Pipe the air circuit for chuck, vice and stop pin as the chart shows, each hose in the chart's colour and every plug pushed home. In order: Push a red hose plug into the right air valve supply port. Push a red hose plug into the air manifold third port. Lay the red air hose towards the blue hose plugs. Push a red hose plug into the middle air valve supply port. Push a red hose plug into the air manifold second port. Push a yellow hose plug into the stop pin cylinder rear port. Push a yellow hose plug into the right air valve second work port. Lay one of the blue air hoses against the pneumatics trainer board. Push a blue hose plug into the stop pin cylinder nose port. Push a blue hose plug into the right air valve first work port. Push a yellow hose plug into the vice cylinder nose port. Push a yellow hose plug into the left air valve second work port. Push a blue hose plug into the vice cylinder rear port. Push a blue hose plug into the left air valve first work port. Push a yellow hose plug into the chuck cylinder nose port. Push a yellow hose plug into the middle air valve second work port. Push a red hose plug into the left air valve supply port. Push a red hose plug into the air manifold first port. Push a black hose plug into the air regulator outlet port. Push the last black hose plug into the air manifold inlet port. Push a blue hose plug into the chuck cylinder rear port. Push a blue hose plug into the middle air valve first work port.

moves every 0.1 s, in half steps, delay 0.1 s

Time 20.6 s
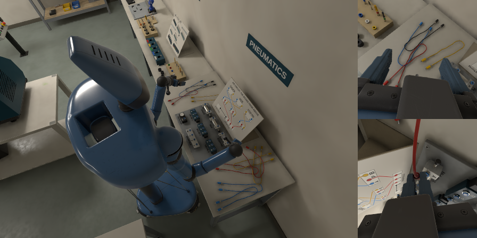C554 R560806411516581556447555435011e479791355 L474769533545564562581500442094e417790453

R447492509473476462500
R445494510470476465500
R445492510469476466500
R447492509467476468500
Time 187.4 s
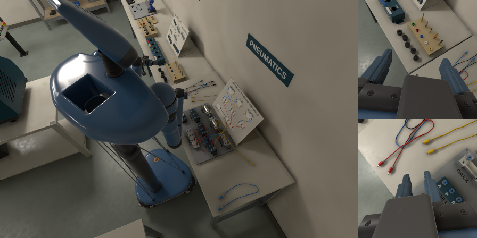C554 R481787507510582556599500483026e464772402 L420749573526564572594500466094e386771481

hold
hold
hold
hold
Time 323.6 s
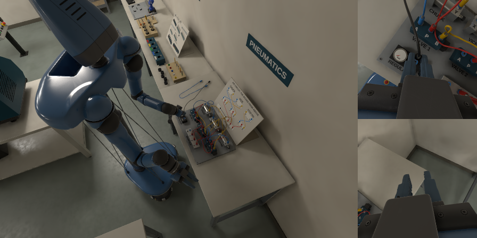C554 R495749326566564462450500413026e410770375 L479806479543582539568499427012e392768507

hold
hold
hold
hold
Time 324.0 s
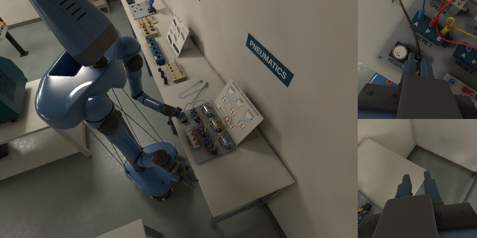C554 R495749326566564462450500413026e410770375 L478807478542582539568500426012e393768507

hold
L500516497
L499530496
L500528497
L500520500
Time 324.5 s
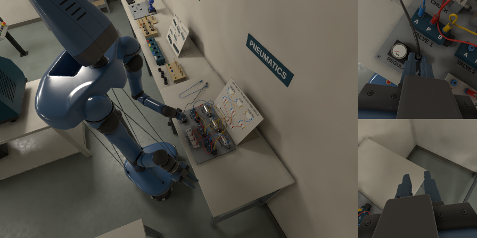C554 R495749326566564462450500413026e410770375 L478812478542582539568500426012e393768507

L500516500
L500516500
L500512500
L500512500
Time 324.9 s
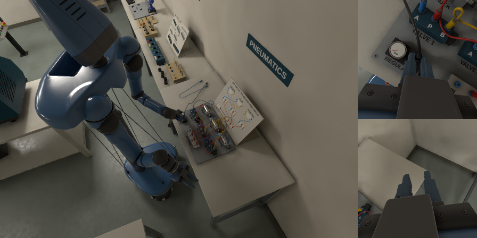C554 R494748326566564462450500413026e410770375 L478815478543582539568500426011e393768507

L500512500
hold
hold
L500514500
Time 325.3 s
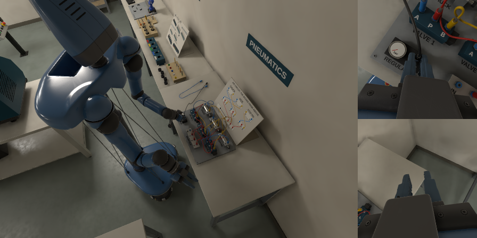C554 R494749326566564462450500413026e410770375 L478815478543581539568500427011e393768507

L500518500
L500518500
L500518500
hold
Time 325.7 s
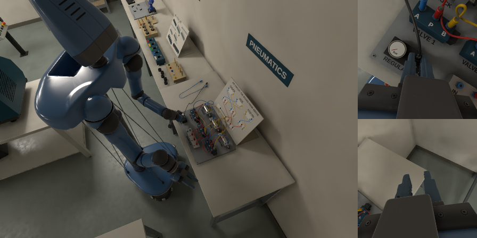C554 R494749326566564462450500413026e410770375 L478816478543581540568500427012e393768507

hold
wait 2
L500508500498502504515
L500502500
hold
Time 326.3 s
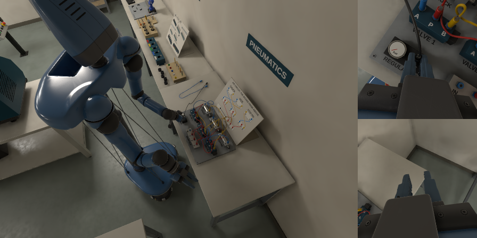C554 R495749326566564462450500413026e410770375 L478816478543581539567500426012e393768507

L500502500497500503500
hold
hold
hold
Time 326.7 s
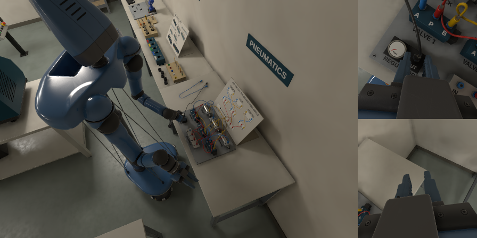C554 R495748326566564462450500413026e410770375 L478817478542582538567500426027e393768507

hold
L492472494500502500500
L485442489503504500500
L481416487505508503500
L481398490509514508500
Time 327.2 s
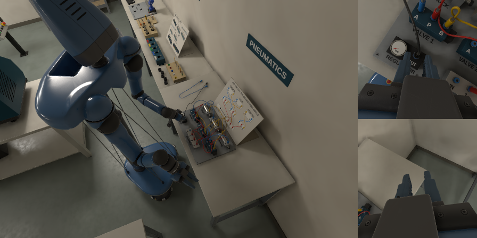C554 R495749326566564462450500413026e410770375 L476808476543582539566501425027e394768508

L488396505515524511500
L500410521523534515500
L511438538527540516500
L522464550528542518500
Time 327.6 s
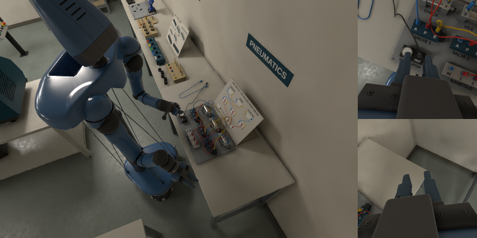C554 R495749326566564462450500413026e410770375 L475787478544581539547517413027e395769506

L528484557530542519500
L532496562531542518500
L535502565531540518500
L538504565531540518500
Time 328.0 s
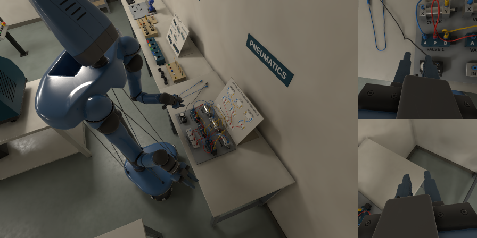C554 R495749326566564462450500413026e410770375 L481784491545578542514541410027e389768502

L538506565531540521500
L539506567531540521500
L540506568533540520500
L540506568534538521500
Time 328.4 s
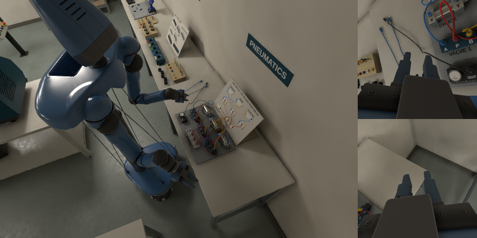C554 R495749326566564462450500413026e410770375 L489785506547576546479560423027e389769494

L539508570534538524500
L541508570534538524500
L541510570534536524500
L541512570534536524500
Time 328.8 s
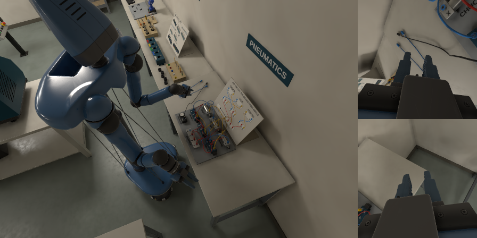C554 R495749326566564462450500413026e410770375 L498787522547572551448569450027e396770489

L540514571535536525500
L539516570535534525500
L540520568535532528500
L540526568535532528500
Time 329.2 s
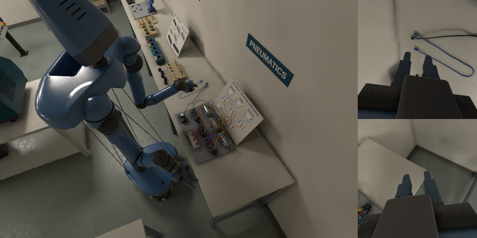C554 R495749326566564462450500413026e410770375 L507791538548568556425565485027e405772488

L539530567535532528500
L538536565533532529500
L538542565534530531500
L539546567534530531500
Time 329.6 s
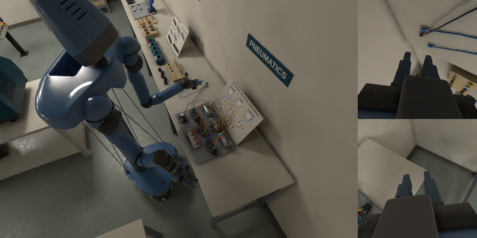C554 R495749326566564462450500413026e410770375 L515798553547564561413545520027e415772491

L539554567533530532500
L539560567533528532500
L538566562529524531500
L533568554524520525500
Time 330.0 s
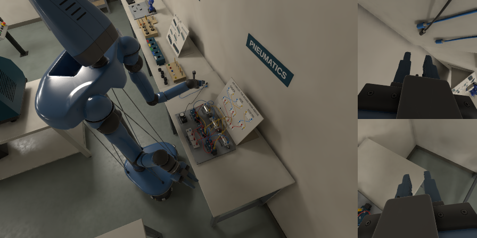C554 R495749326566564462450500413026e410770375 L524810568545559567413514546027e426771496

L524554537516512515500
L514536520507506508500
L507518508
hold
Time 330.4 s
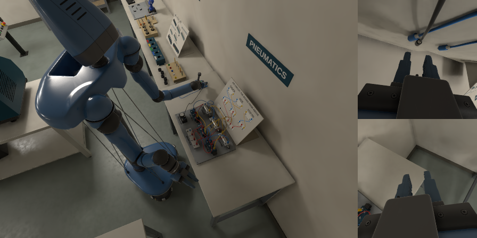C554 R495749326566564462450500413026e410770375 L528821575544558569416500554027e432769500

L499498498500500500500
hold
L504502502500502500493
L512508514500508500500
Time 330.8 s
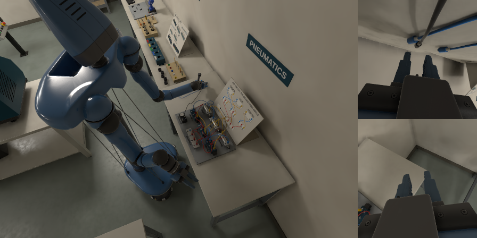C554 R495749326566564462450500413026e410770375 L528821575544558569416500554027e432769500

L516514525500514500500
L518518530500518500500
L518518527500518500500
L512516516500510500500
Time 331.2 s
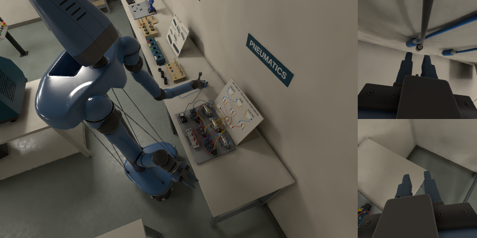C554 R495749326566564462450500413026e410770375 L532824581552557563422500563020e436768504

L502516506500504500500
L500514500
L499512498
hold
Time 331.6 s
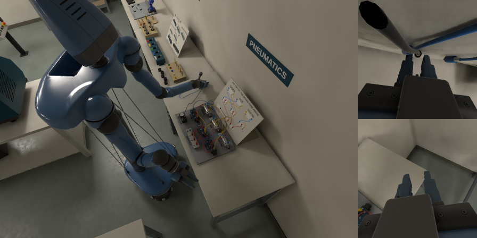C554 R495749326566564462450500413026e410770375 L533828582554557562425500566020e437767505

L500502500
L500502500
L500504500
hold
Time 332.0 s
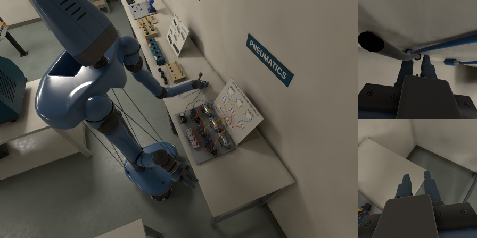C554 R495749326566564462450500413026e410770375 L533828582554557562425500566019e438767506

hold
hold
L500504500500500500481
hold
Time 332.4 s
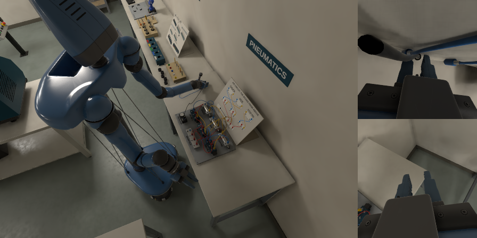C554 R495749326566564462450500413026e410770375 L533828582554557562425500566019e438767506

hold
L500504500498500501500
hold
hold
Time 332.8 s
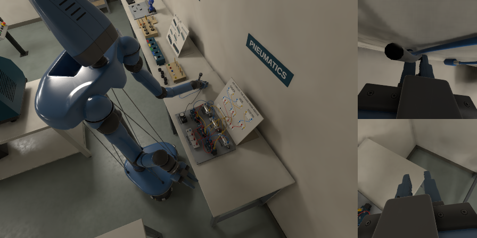C554 R495749326566564462450500413026e410770375 L533828582554557562425500566012e437767506

hold
hold
hold
hold
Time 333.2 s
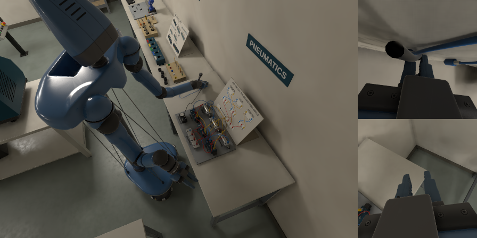C554 R495749326566564462450500413026e410770375 L533828582554557562425500566012e438767506

L497484497496498498500
L495464488490494495500
L490448469481490487500
L481442450473484481500
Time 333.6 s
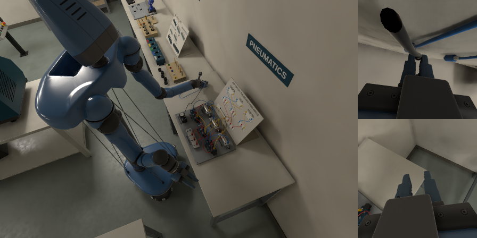C554 R495749326566564462450500413026e410770375 L532823580554559560423506563012e433769502

L474446430465480477500
L471452417459476474500
L469460411459474474500
L467466410458474475500
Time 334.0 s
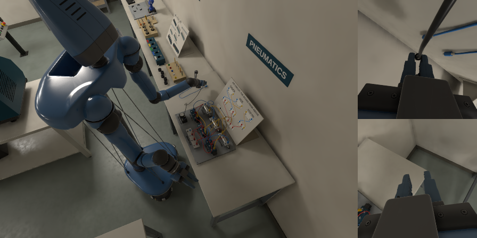C554 R495749326566564462450500413026e410770375 L526812563556564552418536544012e421772494

L467470407456474477500
L468470404455472478500
L465472401455470481500
L464472399456470482500
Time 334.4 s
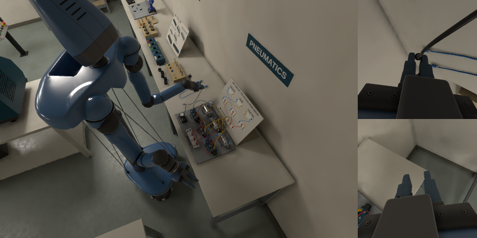C554 R495749326566564462450500413026e410770375 L519805542558570542420560511012e409772489

L464472399456470482500
L464472399454470484500
L464472397456470485500
L464472397456468488500
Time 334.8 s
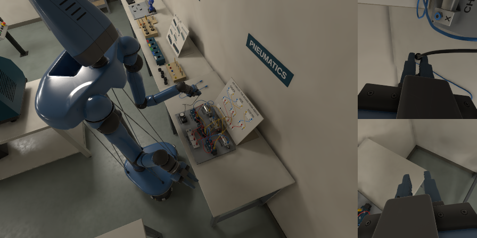C554 R495749326566564462450500413026e410770375 L511798519559574531431567472012e398771488

L465474398456468488500
L465474398455468491500
L465474398457468492500
L467474400457468492500
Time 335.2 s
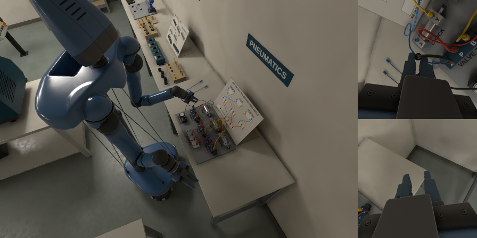C554 R495749326566564462450500413026e410770375 L503792496559578521448556436012e392770493

L468476401456468495500
L466478402458468497500
L468484404458468497500
L469494405457468500500
